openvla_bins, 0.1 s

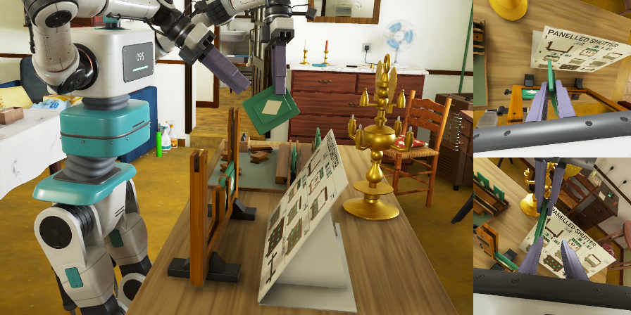R 11 -170 1183, 74 66 15, 27 -9 -96, 38. L 105 -165 1239, 1 100 -3, 17 -3 -99, 17. Base. Camera 546, 3 -96 -29

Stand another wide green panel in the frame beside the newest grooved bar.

129 128 128 128 128 128 77 127 130 121 126 122 125 0 128 128 128
